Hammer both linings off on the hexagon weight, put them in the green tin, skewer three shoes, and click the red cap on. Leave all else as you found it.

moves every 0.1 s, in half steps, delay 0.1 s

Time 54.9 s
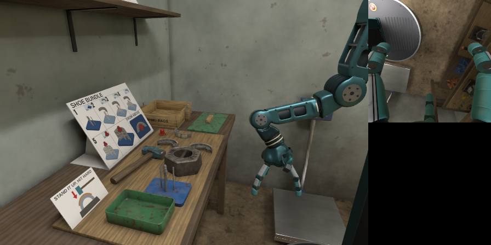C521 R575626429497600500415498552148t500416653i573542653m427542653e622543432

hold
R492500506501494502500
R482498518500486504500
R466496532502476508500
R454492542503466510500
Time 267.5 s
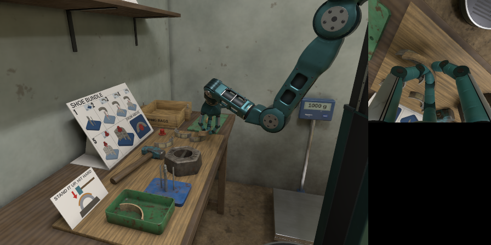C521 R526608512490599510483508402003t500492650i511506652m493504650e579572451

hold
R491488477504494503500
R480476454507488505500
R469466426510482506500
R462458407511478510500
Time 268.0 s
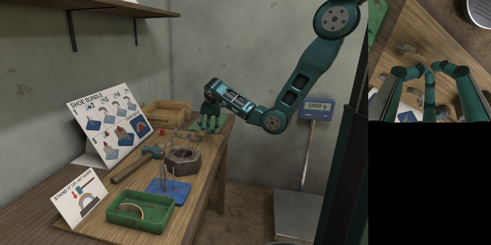C521 R524605508488599512487510401003t500492650i511506652m493504650e580573448

R461454399511474510500
R458454398510472511500
R457458396507472510500
R457460396504472509500
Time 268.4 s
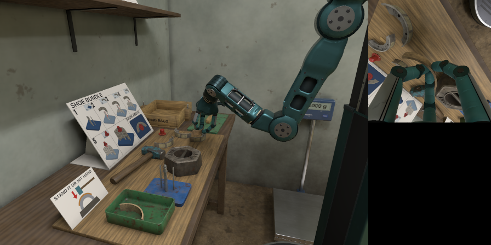C521 R515596487478596517504519402003t500492650i511506652m493504650e583575439

R456462395504472509500
R455466393501472506500
R455468393499472503500
R455470393498472501500
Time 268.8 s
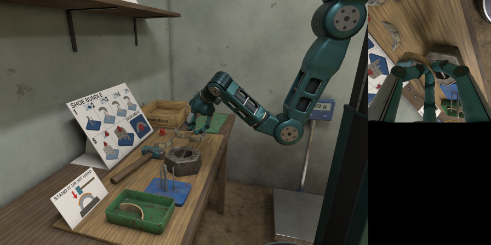C521 R505588464469594516522523405003t500492650i511506652m493504650e581575433

R454474391499472498500
R454476391499472494500
R456478390497472490500
R456482390498470487500
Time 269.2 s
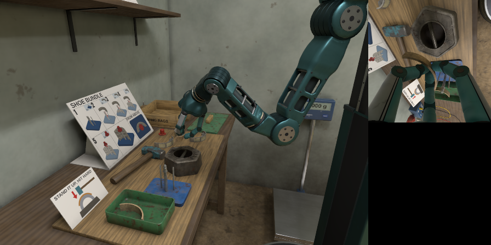C521 R495582441468594509541523412003t500492650i511506652m493504650e573572426

R454490389499470485500
R454500389502470481500
R457512392503470479500
R459524396502472477500
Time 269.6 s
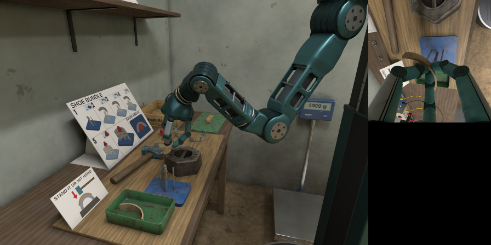C521 R486580417478598504562517423003t500492650i511506652m493504650e561565417

R465542404502472477500
R468558411504474476500
R474572424503476479500
R480574439502480481500
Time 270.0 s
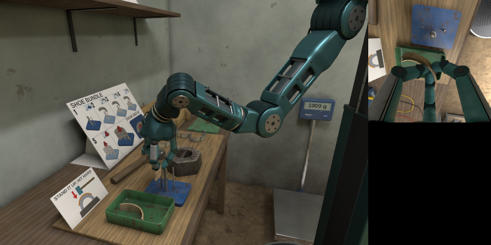C521 R479588396496600504578506438003t500492650i511506652m493504650e552555407

R488568466501488488500
R496552487
R500530500
hold
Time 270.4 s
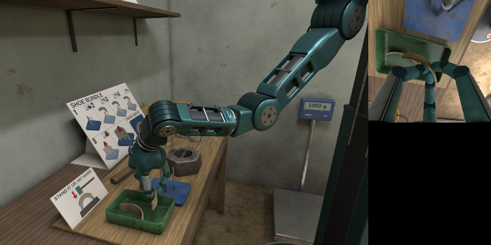C521 R476602387505600506584499446003t500492650i511506652m493504650e547549402

R499502503
hold
R500504500
R500516500
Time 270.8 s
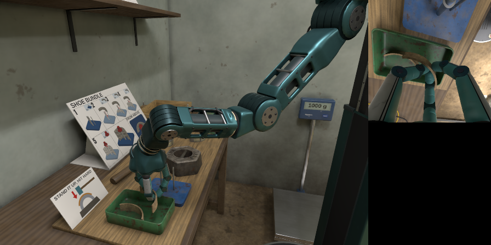C521 R476604387505600506584499446003t500492650i511506652m493504650e548550403

R501530502
R500538500502498499500
R500540500
R499538498
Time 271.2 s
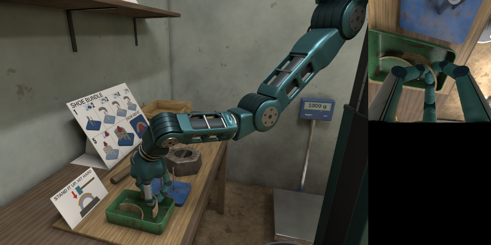C521 R476609387505600506584499446003t500492650i511506652m493504650e548550403

R500534500
R500526500
R500518500
R500508500502500499500
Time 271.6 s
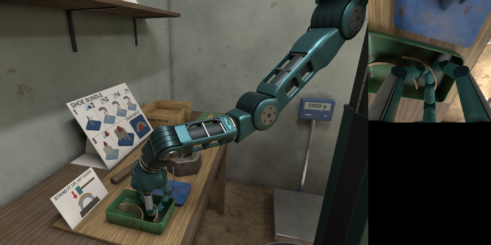C521 R476617387505600507585499447003t500492650i511506652m493504650e547549402

hold
R500504500500500500500
hold
hold
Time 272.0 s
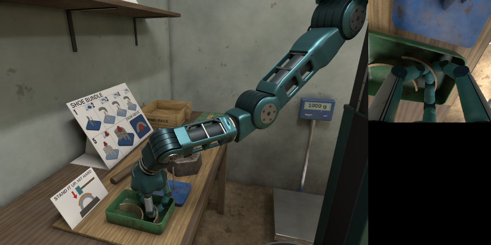C521 R476617387505600507585499447002t500492650i511507652m493504649e546548402

R500500500
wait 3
R500500500
hold
hold
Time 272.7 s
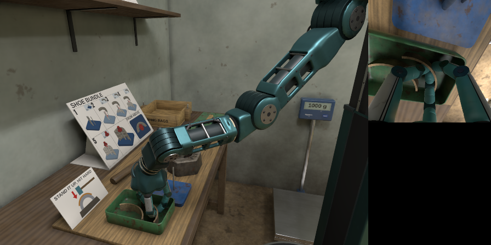C521 R476617387505600507585499447002t500492650i511507652m493504649e547548402

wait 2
Rt500503498i491495495m504498498
R500502500t500497500i497498498m498501500
Rt500491501i503502500m492504502
R501502502t500490502i505503501m491505503
Rt500490502i505503501m491505503
Rt500496502m495503502
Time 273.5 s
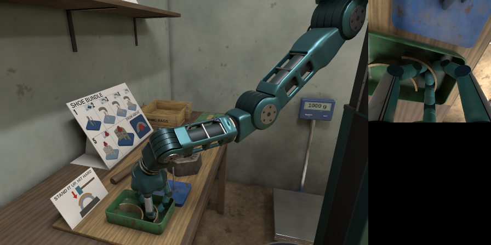C521 R476617387505600507585499447014t500485651i514508652m488507651e547548402

R500500500t500499500i501501500m498501500
Rt500501500m499501501
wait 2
R500496500
R500490500
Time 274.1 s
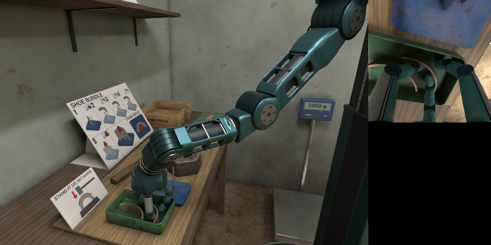C521 R476617387505600507585499447021t500481652i517510652m484509652e547548402

R500476500
R500460500
R500450500m500500499
R503448501
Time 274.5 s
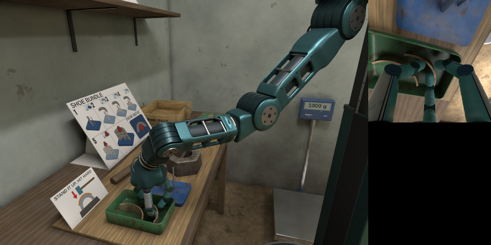C521 R476612387505600507585499447022t500481652i517510652m483510653e547549402

R518450496498500505500
R540454490495500513500
R562462486492500520500
R578474482488500526500
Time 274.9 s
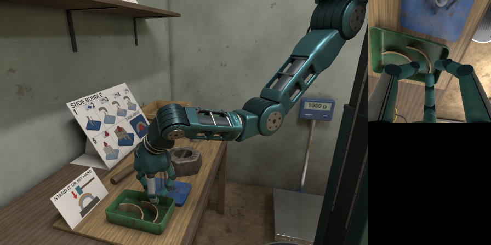C521 R480602386500600505584503447021t500481652i517510652m483510652e553555403

R579486484488500526500
R567492488490500520500
R544496490494500512500
R518500496498500505500
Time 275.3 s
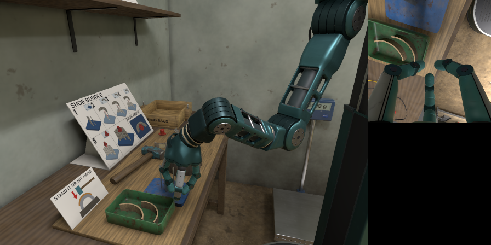C521 R495597383482598497583513446021t500481652i517510652m483510652e571568408

hold
hold
R500500500
R502494499
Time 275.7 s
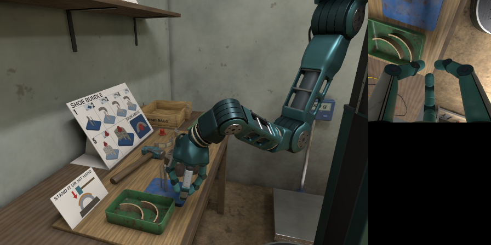C521 R497597382480598496583515446021t500481652i517510652m483510652e574569409

R502482499e500484500
R500468500e500466500
R498456501e500456500
R500448500e496454497
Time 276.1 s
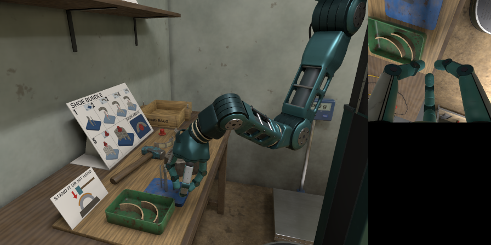C521 R497593382480598496583515446021t500481652i517510652m483510652e574566409

R500448500e496456497
R500456500e500458500
R500458500e500458500
R500460500e500458500
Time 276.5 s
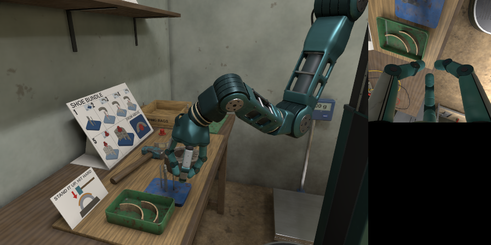C521 R497583382480598496583515446021t500481652i517510652m483510652e573557408

R500468500e504460503
R500484500e504472503
hold
hold
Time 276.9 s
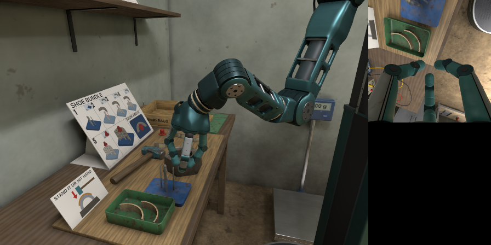C521 R497576382480598496583515446021t500481652i517510652m483510652e574548409

hold
R500498500
hold
B500500496
B500500487
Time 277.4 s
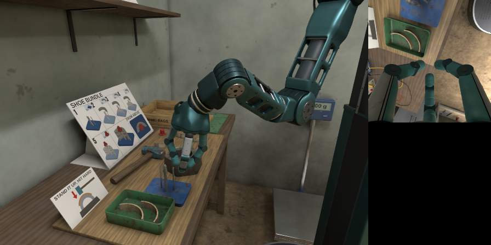C521 R497576382480598496583515446021t500481652i517510652m483510652e574549409

B500500476
R499500503 B500500465
B500500455
R499500503 B500500446
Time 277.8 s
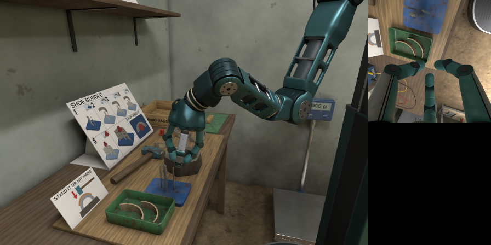C521 R494576390480598498579515441021t500481652i517510652m483510652e572549412

B500500438
B500500432
R501500502 B500500426
B500500423
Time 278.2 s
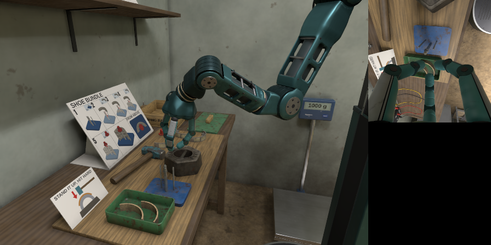C521 R489576414480598501567515428021t500481652i517510652m483510652e570549422

B500500420
B500500419
B500500419
R500498500 B500500421
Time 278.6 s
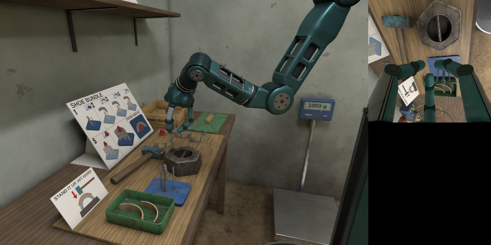C521 R490576447480598506549515414021t500481652i517510652m483510652e570549435

B500500426
B500500431
B500500437
B500500444
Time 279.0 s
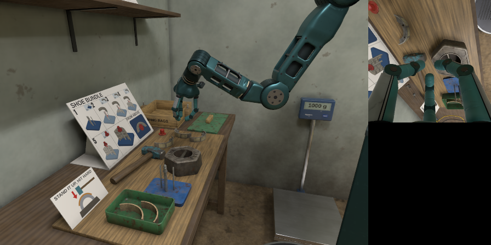C521 R497576477482598510528515405021t500481652i517510652m483510652e572549447

B500500453
R499500498 B500500463
B500500474
B500500485
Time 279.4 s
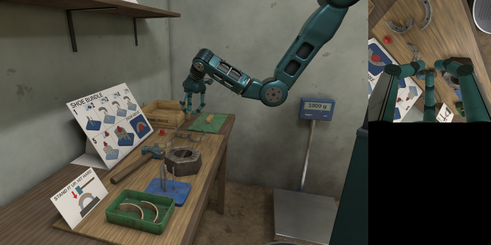C521 R505576495484598512514515402021t500481652i517510652m483510652e576549455

R498500496 B502500494
B511500499
B525500501
B540500501
